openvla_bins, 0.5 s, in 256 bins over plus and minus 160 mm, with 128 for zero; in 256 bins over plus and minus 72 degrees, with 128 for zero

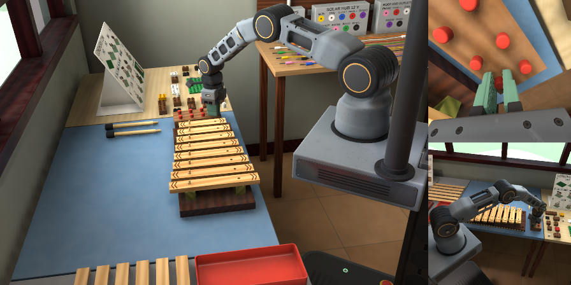R -1 -117 1657, 5 85 52, 36 -50 79, 13. Base. Camera 805, -5 -86 -52

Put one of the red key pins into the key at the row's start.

127 108 116 128 128 128 0 128 128 128
